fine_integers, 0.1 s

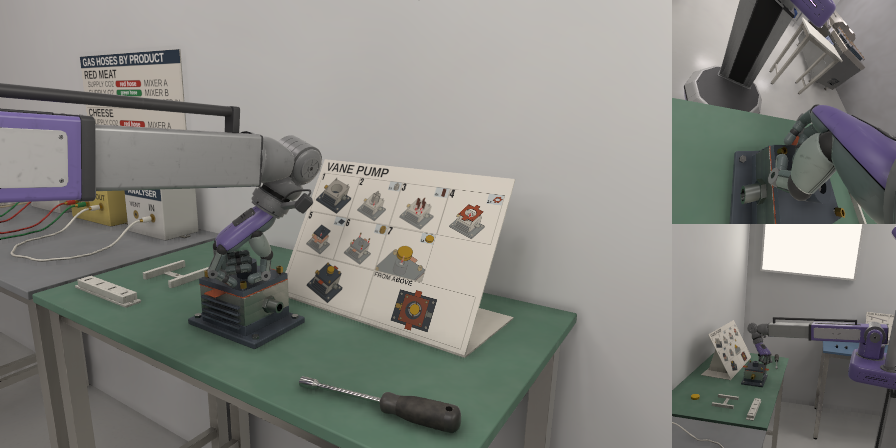R 655 64 913, 6 0 -100, -91 41 -5, 3, tips 18 32 104, 18 64 105, 6 36 87, -9 31 78, -18 32 70. Base. Camera 194 -651 1235, 67 70 -25, 73 -69 -1
65537,6410,91327,-16797,25978,-475,325,1759,3169,10390,1805,6390,10469,584,3599,8717,-872,3124,7838,-1836,3228,7005,0,0,0

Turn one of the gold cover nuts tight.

65534,6362,91328,-16955,25996,-464,381,1726,3091,10366,1777,6435,10439,572,3594,8720,-875,3125,7738,-1803,3275,7040,-8,14,2
